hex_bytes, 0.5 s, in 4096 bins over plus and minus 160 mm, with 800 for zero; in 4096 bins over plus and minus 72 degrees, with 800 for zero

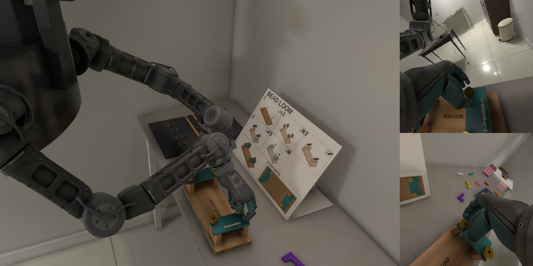R 126 769 720, 1 100 0, 68 -1 -73, 36, tips 14 22 124, 24 72 125, 6 73 125, -10 41 62. L -26 769 873, -1 100 1, 73 0 68, 37, tips 16 -20 124, 24 -73 125, 6 -72 125, -10 -42 61. Base. Camera 866, 0 56 83, 100 0 0

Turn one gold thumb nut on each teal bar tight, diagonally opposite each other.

80680580580F7FE4BA9F18008008008008008008008008008017FF80C8098078097F78024B6A1F7F97F37F980280D7FE800800800800807824800800800
